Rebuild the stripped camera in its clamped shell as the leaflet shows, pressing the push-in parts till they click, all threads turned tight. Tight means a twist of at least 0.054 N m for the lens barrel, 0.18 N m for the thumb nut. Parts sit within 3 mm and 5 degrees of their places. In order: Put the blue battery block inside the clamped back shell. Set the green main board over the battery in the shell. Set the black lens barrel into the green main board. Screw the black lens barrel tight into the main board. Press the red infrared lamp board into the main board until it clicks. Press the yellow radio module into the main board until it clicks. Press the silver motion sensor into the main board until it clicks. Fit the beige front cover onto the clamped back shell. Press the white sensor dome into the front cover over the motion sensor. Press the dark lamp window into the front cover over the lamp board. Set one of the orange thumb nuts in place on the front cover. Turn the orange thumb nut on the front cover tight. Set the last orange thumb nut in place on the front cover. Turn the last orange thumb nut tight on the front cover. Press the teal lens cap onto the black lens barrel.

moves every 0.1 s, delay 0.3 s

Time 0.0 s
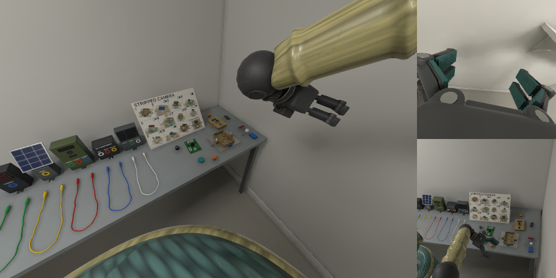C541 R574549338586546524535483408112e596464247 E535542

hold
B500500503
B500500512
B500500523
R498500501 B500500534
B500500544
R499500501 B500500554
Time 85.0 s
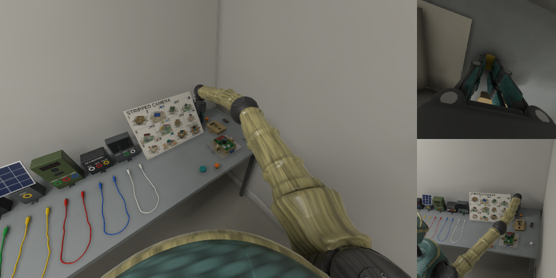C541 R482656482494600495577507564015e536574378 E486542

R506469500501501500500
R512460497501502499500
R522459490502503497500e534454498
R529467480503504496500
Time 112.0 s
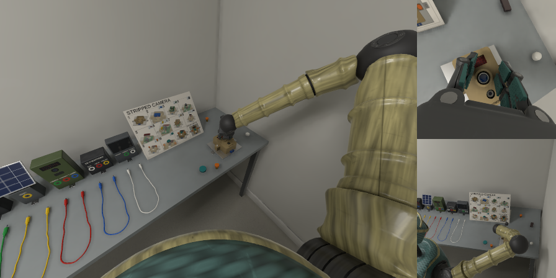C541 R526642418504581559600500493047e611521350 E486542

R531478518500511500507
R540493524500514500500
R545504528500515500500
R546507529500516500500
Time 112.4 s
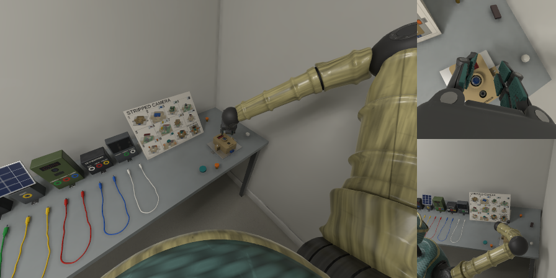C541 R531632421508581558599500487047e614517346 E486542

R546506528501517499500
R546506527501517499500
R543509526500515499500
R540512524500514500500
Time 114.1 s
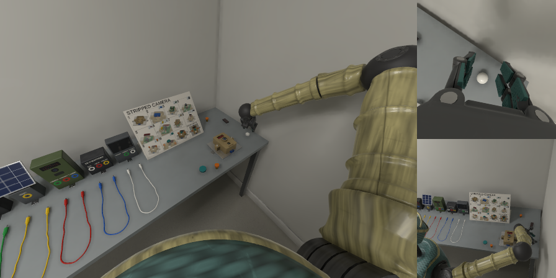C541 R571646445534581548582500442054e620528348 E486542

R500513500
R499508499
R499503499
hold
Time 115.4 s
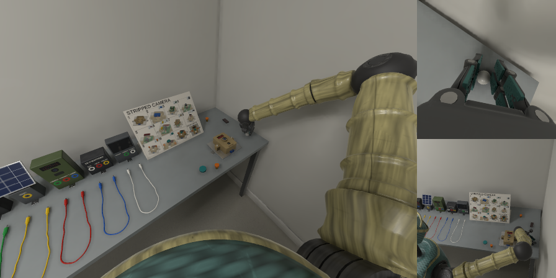C541 R571654445534581548581500442028e618532351 E486542

R499474499
R499460499
R492457492500496500500
R480465482500489500500
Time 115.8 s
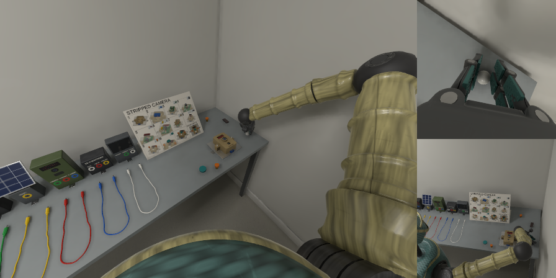C541 R571653445534581548582500442028e619531350 E486542

R471478475500485499500
R467488472500483499500
R466495471499482500500
R466496470499481500500
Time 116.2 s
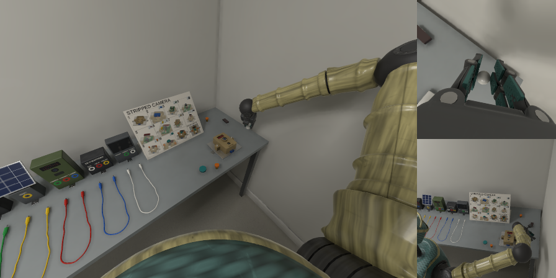C541 R567636441530581551586501449028e623523343 E486542

R465496470500481500500
R465496470500482501500
R465496470499481501500
R466495470500481500500
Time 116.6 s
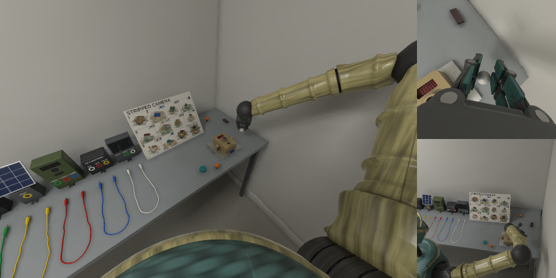C541 R554632430518581556596499470028e626519339 E486542

R471500474500484500500
R477508481500488500500
R486513489499493501500
R494514496
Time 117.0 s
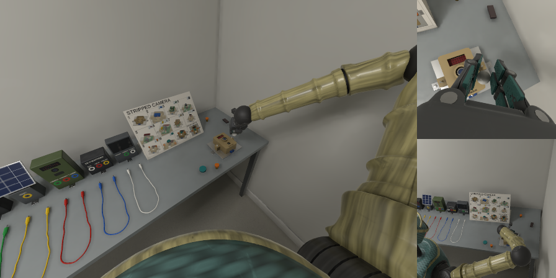C541 R539630417501581559600499498028e628517336 E486542

R499512499500499500500
R500510500
R500506500
R499502500
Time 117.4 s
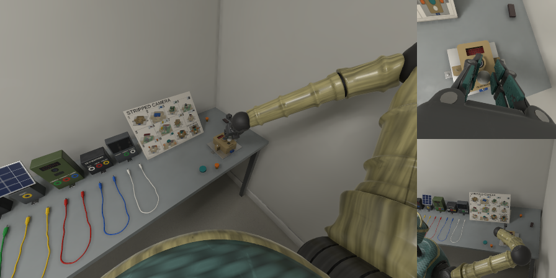C541 R531635410492581558599500514028e627519338 E486542

hold
hold
hold
hold
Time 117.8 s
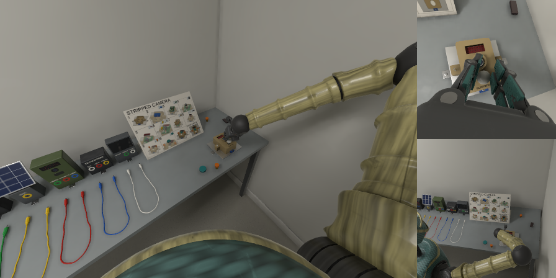C541 R531638410492581558599500514028e626521340 E486542

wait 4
R500504500
R501507500
R501507499
R500506499
R499505500
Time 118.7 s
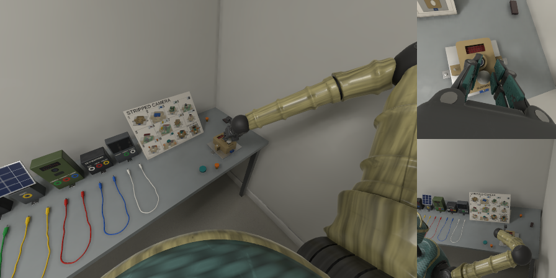C541 R531638410492581558599500514028e626521340 E486542

R499504500
hold
hold
R500505500
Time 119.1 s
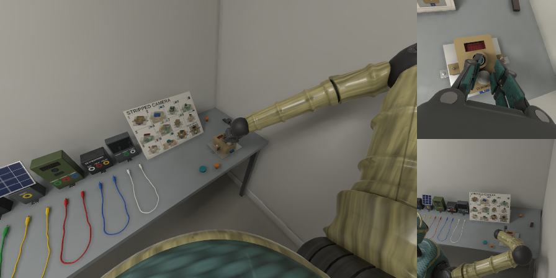C541 R531641410492581558599500514028e626523341 E486542

R500507500
R500510500
R500513500
R500516500
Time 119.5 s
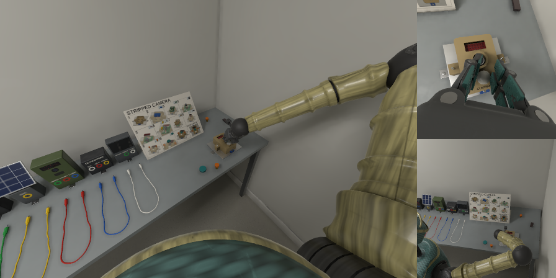C541 R531642410492581559599500514028e626524342 E486542

R500518500
R500518500499500501500
R500518500
hold
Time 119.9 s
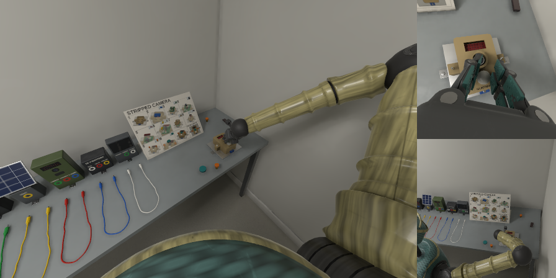C541 R531642411492580559599499514028e626524343 E486542

hold
R500512500
R500507500
R500501500
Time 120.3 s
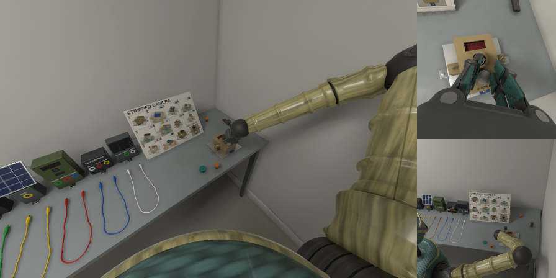C541 R531642411492580559599500514028e626525343 E486542

R499497500
R499496500
hold
hold
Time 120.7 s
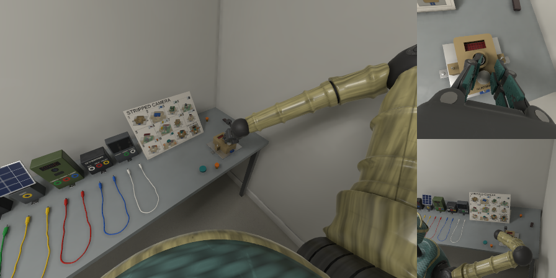C541 R531642410492581559599500514028e627524341 E486542

R500499500
hold
hold
hold
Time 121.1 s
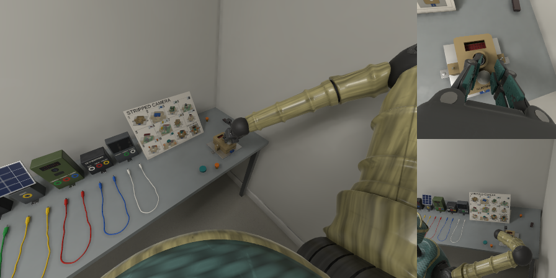C541 R531641410492581558599500514028e627523341 E486542

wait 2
R499502499
R499504499
hold
R500501500500500500511
hold
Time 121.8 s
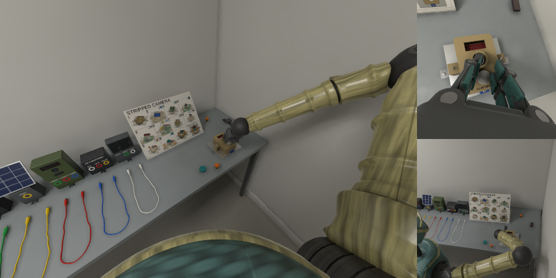C541 R531641410491581558599500514028e627524341 E486542

hold
hold
R500498500
R500492500
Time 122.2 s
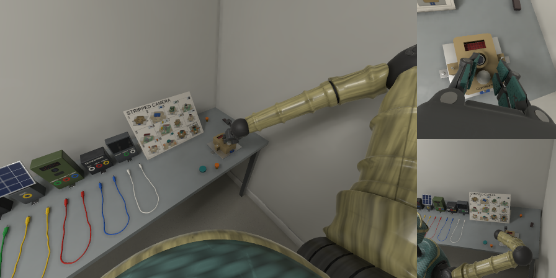C541 R531642410492581558599500514039e626524341 E486542

R499483501500501500500
R500475511500505500500
R501472523500510499540
R502484532500514499540
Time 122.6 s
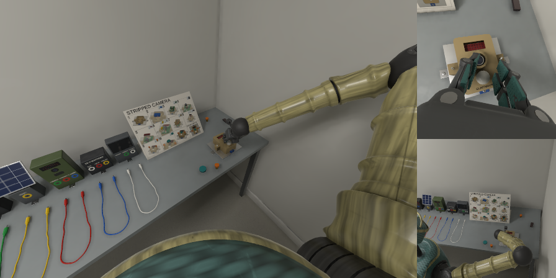C541 R531641410491581558599500514039e627523340 E486542

R502497539500517500540
R503503541500519500527
R503504541501519500500
R502503541501519500500
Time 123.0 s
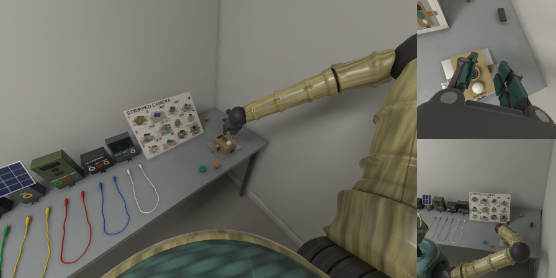C541 R532631419500581559600500501055e621517341 E486542

R503503541501519499500
R504504541501519499500
R503504541501519500500
R503504541501518500500
